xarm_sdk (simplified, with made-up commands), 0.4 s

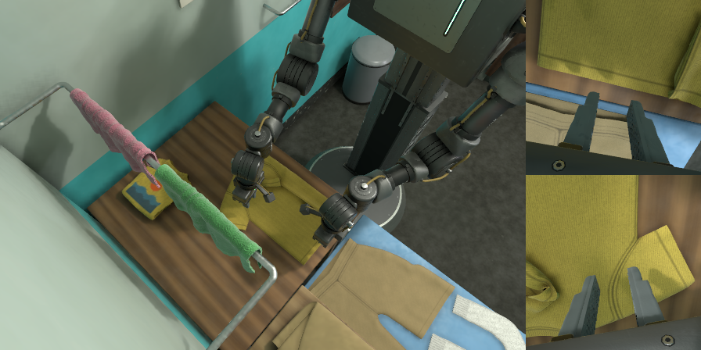R 572 -114 830, 5 1 -100, 96 27 5, 30. L 488 141 827, 0 0 -100, -99 -10 0, 30. Base. Camera 842 258 1882, -31 -34 -89, -72 70 -2
right.set_servo_cartesian([572.3, -113.7, 830.0, 177.1, 0.5, 105.8])
right.set_gripper_position(234)
left.set_servo_cartesian([488.1, 141.0, 827.0, -179.9, -0.1, -84.0])
left.set_gripper_position(233)
base.move(0.0, 0.0, 0.0)

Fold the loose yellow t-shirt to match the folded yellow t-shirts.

right.set_servo_cartesian([565.7, -146.4, 830.3, 177.0, 0.5, 102.6])
left.set_servo_cartesian([495.6, 113.4, 827.6, -179.9, 0.0, -87.5])
base.move(0.1, 0.0, 2.3)
